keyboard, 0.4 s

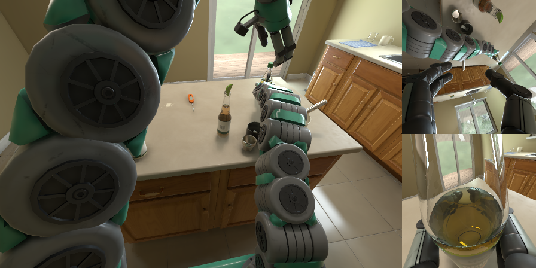R 413 496 1019, 37 25 89, 92 0 -38, 7, tips 0 -17 142, 12 6 142, -12 9 143. L 189 138 485, 38 82 43, -35 -31 88, 60, tips 0 39 145, 12 -38 147, -12 -38 147. Camera 584, 0 67 74, 100 0 0

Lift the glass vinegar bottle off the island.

R> a7 r40 s21 q2 l1 x7
